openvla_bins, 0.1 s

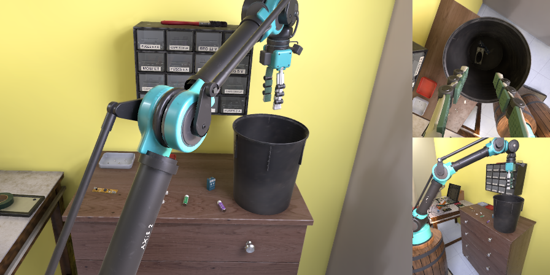R 203 -117 1028, 0 87 50, 31 47 -82, 51. Camera 680, 4 -91 -42

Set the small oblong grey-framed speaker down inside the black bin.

done
